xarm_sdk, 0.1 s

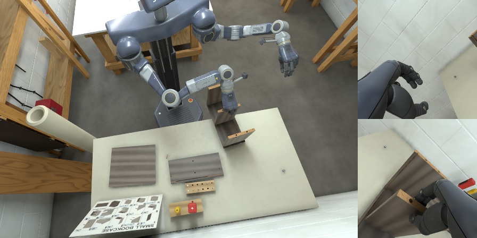R 485 192 1048, -1 0 -100, 99 -13 -1, 8, tips 16 35 124, 24 58 126, 7 58 126, -10 42 56, -22 42 51. L 461 522 1163, 51 0 -86, -82 28 -49, 35, tips 15 -22 124, 24 -71 125, 7 -72 125, -10 -40 66, -21 -39 60. Base. Camera 839 -196 2031, -39 9 -91, 40 91 -8
right.set_servo_cartesian([485.4, 192.4, 1048.1, -179.3, 0.1, 82.6])
right.set_gripper_position(71)
right.move_thumb(15.7, 35.0, 123.6)
right.move_index(24.3, 57.9, 125.5)
right.move_middle(6.7, 58.2, 125.7)
right.move_ring(-10.5, 42.4, 56.2)
right.move_little(-22.1, 42.1, 51.0)
left.set_servo_cartesian([460.8, 521.8, 1162.9, -150.1, 8.0, -104.1])
left.set_gripper_position(309)
left.move_thumb(15.1, -21.7, 124.5)
left.move_index(23.6, -71.4, 125.2)
left.move_middle(6.5, -71.8, 125.5)
left.move_ring(-9.6, -39.9, 65.7)
left.move_little(-20.9, -39.3, 59.7)
base.move(0.0, 0.0, 0.0)

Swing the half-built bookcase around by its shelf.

right.set_servo_cartesian([515.3, 206.0, 1048.5, -179.9, 0.1, 77.1])
right.set_gripper_position(0)
right.move_thumb(23.3, 81.5, 92.6)
right.move_index(18.1, 30.8, 111.3)
right.move_middle(4.0, 31.5, 107.9)
right.move_ring(-10.7, 42.6, 56.1)
right.move_little(-21.4, 41.3, 51.4)
left.set_servo_cartesian([460.6, 520.6, 1163.6, -150.1, 8.1, -104.2])
left.set_gripper_position(312)
left.move_thumb(15.3, -21.8, 124.5)
left.move_index(23.9, -72.2, 124.9)
left.move_middle(6.6, -71.8, 125.5)
left.move_ring(-9.7, -39.9, 65.9)
left.move_little(-21.0, -39.3, 59.4)
